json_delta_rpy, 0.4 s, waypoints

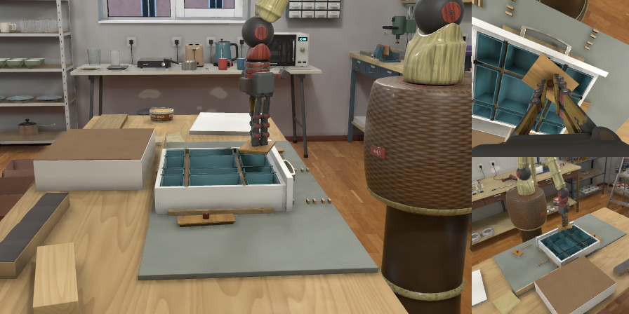R 527 -97 167, -1 1 -100, -9 100 1, 13. Base. Camera 1141 1200 509, -38 -89 -27, -92 39 0

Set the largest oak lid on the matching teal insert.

{"arm": {"position": {"x": -28.0, "y": -76.6, "z": -26.6}, "rotation": {"roll": -0.4, "pitch": 0.2, "yaw": 14.1}, "grip": 0.00}, "base": {"forward": 0.1, "left": 0.1, "turn_left": 0.0}}
